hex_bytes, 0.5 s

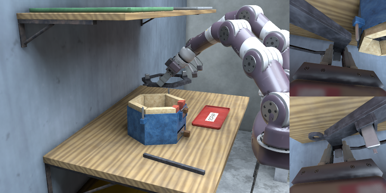R 134 330 1500, -64 74 21, -30 1 -95, 29. L 75 332 1320, -62 76 19, -30 -1 -95, 29. Base. Camera 513, 0 29 96, 100 1 0

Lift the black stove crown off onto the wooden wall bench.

B3D55AB808C27F18F9FFFA93553C218D98058EECC8800800800
